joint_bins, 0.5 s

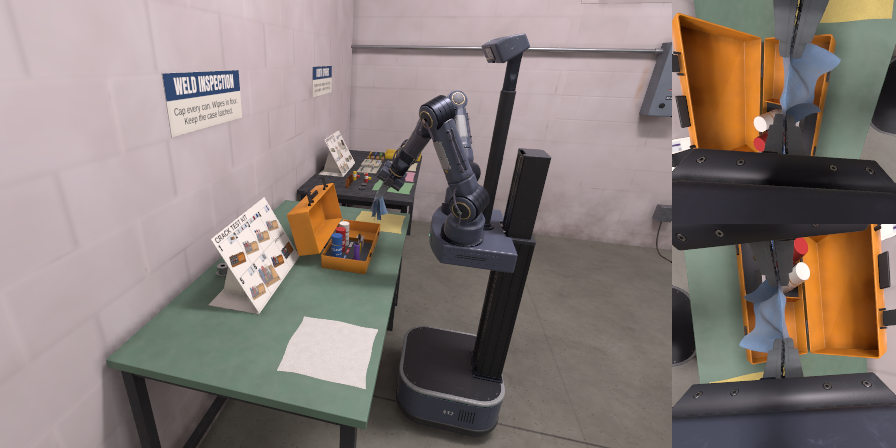R joints 41 17 56 132 -59 18 -37, 413 -111 259, 46 38 -80, 87 0 50, 2. L joints -27 29 19 119 -70 41 5, 413 -21 260, 50 -10 -86, -87 0 -50, 3. Torso joints 593. Base. Camera 203 1544 804, 23 -89 -40, -97 -26 2

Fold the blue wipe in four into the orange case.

130 128 129 128 129 127 126 7 127 129 128 127 128 129 128 8 128 128 128 128
